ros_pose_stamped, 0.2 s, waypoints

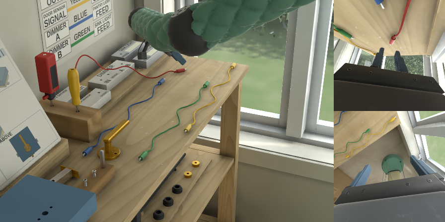R 637 -68 341, 0 0 -100, 0 -100 0, 110. L 882 34 53, -22 -60 -77, 94 -35 1, 30. Camera -252 1356 795, 59 -65 -48, -75 -66 -2
right_pose: {position: {x: 0.6372, y: -0.0683, z: 0.3408}, orientation: {x: 1.000, y: -0.001, z: -0.001, w: 0.000}}
right_gripper: {position: 0.1100}
left_pose: {position: {x: 0.8819, y: 0.0342, z: 0.0533}, orientation: {x: 0.773, y: 0.534, z: -0.280, w: 0.197}}
left_gripper: {position: 0.0302}

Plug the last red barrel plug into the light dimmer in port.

right_pose: {position: {x: 0.6373, y: -0.0683, z: 0.3408}, orientation: {x: 1.000, y: -0.001, z: -0.001, w: 0.001}}
left_pose: {position: {x: 0.8837, y: 0.0337, z: 0.0425}, orientation: {x: 0.779, y: 0.527, z: -0.281, w: 0.190}}
